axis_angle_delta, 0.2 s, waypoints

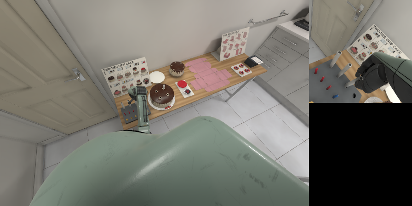R 577 -282 923, 0 -5 -100, 100 -9 0, 8, tips 19 40 149, 30 67 150, 8 68 150, -14 49 75. Base. Head -44 60. Camera 78 -46 1751, 36 -35 -87, -69 -72 0

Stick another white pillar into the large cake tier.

position: 0.0 0.0 1.6; gripper: 0.0; thumb: 0.0 0.4 -0.1; index: 0.0 -0.1 -0.1; middle: 0.0 -0.2 -0.1; ring: 0.0 0.1 -0.2
